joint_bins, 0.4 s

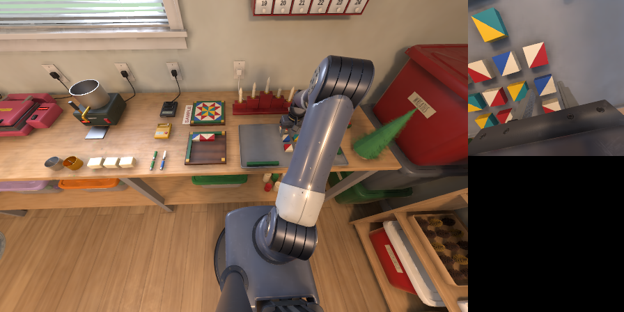R joints 18 49 77 0 53 -20, 545 -160 46, 1 0 -100, -2 100 0, 48. Torso joints 535. Base. Camera 11 150 687, 54 -2 -84, -5 -100 0

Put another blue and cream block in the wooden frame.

128 134 128 128 122 129 111 128 128 128 128
